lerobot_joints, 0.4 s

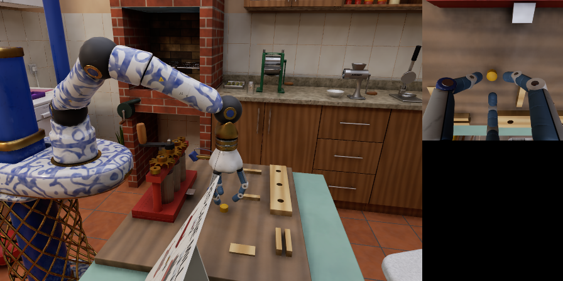R joints 40 54 49 83 -44 63 -42, 592 -91 68, 0 0 -100, 49 87 0, 43, tips 0 -29 146, 26 15 147, -26 15 146. Torso joints 525. Base. Camera 688 -783 496, -18 92 -35, 98 20 1
{"j1.pos": 39.5, "j2.pos": 54.3, "j3.pos": 49.5, "j4.pos": 83.1, "j5.pos": -43.9, "j6.pos": 63.2, "j7.pos": -42.4, "grip.pos": 30, "thumb_x.pos": 0.0, "thumb_y.pos": -29.4, "thumb_z.pos": 146.2, "index_x.pos": 25.6, "index_y.pos": 15.0, "index_z.pos": 146.8, "middle_x.pos": -25.6, "middle_y.pos": 15.0, "middle_z.pos": 146.3, "t1.pos": 525.4, "forward.pos": 0.0, "left.pos": 0.0, "turn_left.pos": 0.0}

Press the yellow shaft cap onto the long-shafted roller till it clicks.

{"j1.pos": 39.3, "j2.pos": 54.8, "j3.pos": 49.1, "j4.pos": 83.3, "j5.pos": -44.2, "j6.pos": 62.4, "j7.pos": -42.1, "grip.pos": 26, "thumb_x.pos": 0.0, "thumb_y.pos": -25.4, "thumb_z.pos": 147.2, "index_x.pos": 20.6, "index_y.pos": 12.0, "index_z.pos": 146.8, "middle_x.pos": -21.6, "middle_y.pos": 13.0, "middle_z.pos": 147.3, "t1.pos": 525.4, "forward.pos": 0.2, "left.pos": -0.2, "turn_left.pos": 0.0}
